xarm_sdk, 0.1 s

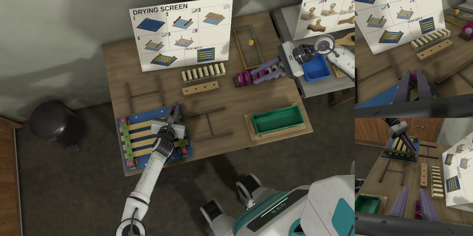R 546 -284 976, 25 68 -69, 94 -34 1, 30. L 641 51 867, 56 -53 -64, -68 -73 0, 15. Base. Camera 366 203 1921, 21 -13 -97, -54 -84 -1
right.set_servo_cartesian([545.6, -284.0, 975.9, 179.6, -46.7, 70.5])
right.set_gripper_position(197)
left.set_servo_cartesian([640.8, 50.9, 867.5, 179.7, -50.5, -42.9])
left.set_gripper_position(100)
base.move(0.0, 0.0, 0.0)

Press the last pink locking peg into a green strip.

right.set_servo_cartesian([546.5, -284.1, 975.1, 179.7, -46.7, 70.4])
left.set_servo_cartesian([638.5, 52.4, 854.1, 179.3, -49.0, -42.6])
left.set_gripper_position(3)
base.move(-0.1, 0.0, 0.0)
